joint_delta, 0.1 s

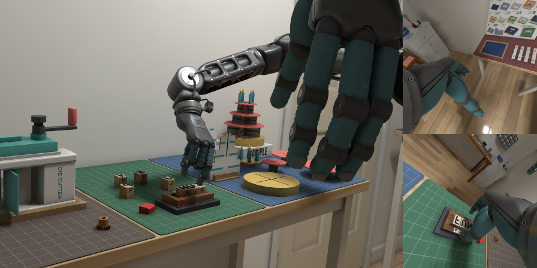R joints 103 59 -116 97 -45 64 78, 493 -229 69, 18 11 -98, -49 87 0, 35, tips 16 12 125, 16 81 126, 6 43 73, -10 41 64. L joints 4 117 12 115 95 -93 121, 443 455 310, 23 -22 -95, -2 -97 22, 96, tips 15 12 123, 21 -106 124, 4 -106 125, -13 -107 122. Torso joints 332. Base. Camera 529 813 362, -5 -98 -18, -100 3 7

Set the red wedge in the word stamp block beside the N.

R502415486410533518647499t499500500i500500500m500500501r500500501 L500500500500500500499500 B500500500
